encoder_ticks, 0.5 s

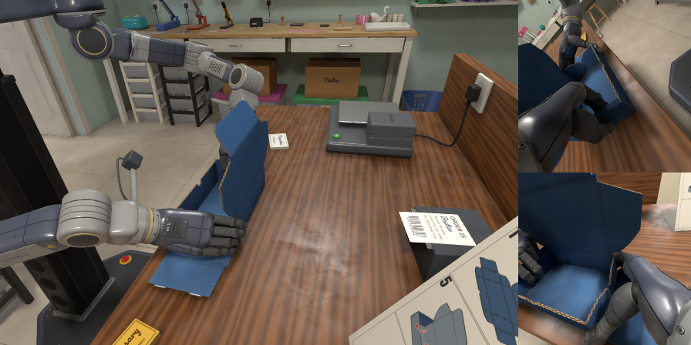R joints 72 26 -84 103 53 -54 28, 482 -86 30, 0 71 -71, 100 1 1, 96, tips 13 -23 117, 22 120 114, 5 117 121, -11 111 119, -28 110 98. L joints 44 72 -91 83 103 -65 -61, 477 102 32, 3 0 -100, 4 100 0, 5, tips 16 -33 124, 22 -54 124, 6 -54 123, -10 -43 53, -22 -42 51. Torso joints 481. Base. Camera 707 -504 448, -22 81 -54, 97 23 -4
2870,2347,1096,3225,2648,1428,2371,96,13,-23,117,22,120,114,5,117,121,-11,111,119,-28,110,98,2545,2864,1018,2988,3219,1305,1351,5,16,-33,124,22,-54,124,6,-54,123,-10,-43,53,-22,-42,51,481,0,0,2048

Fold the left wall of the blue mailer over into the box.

2861,2352,1100,3224,2649,1425,2377,96,10,-16,119,23,112,118,5,99,124,-12,107,120,-28,110,98,2541,2854,1002,2963,3234,1306,1331,23,16,-24,124,23,-66,125,6,-65,124,-9,-42,56,-22,-42,51,479,0,0,2048
